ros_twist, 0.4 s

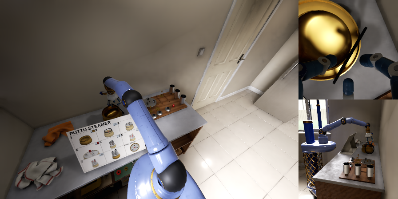R 712 129 155, 16 4 -99, 48 -87 4, 41, tips 0 -28 147, 25 14 147, -25 14 146. Base. Camera 15 116 786, 66 -31 -68, -42 -91 0

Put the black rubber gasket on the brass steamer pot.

twist: {linear: {x: 0.008, y: 0.003, z: -0.062}, angular: {x: 0.00, y: 0.00, z: 0.02}}
gripper: {position: 0.032}
thumb: {thumb_x: 0.000, thumb_y: 0.012, thumb_z: 0.000}
index: {index_x: -0.013, index_y: -0.008, index_z: 0.000}
middle: {middle_x: 0.010, middle_y: -0.005, middle_z: 0.000}
cmd_vel: {linear: {x: 0.000, y: 0.000}, angular: {z: 0.000}}
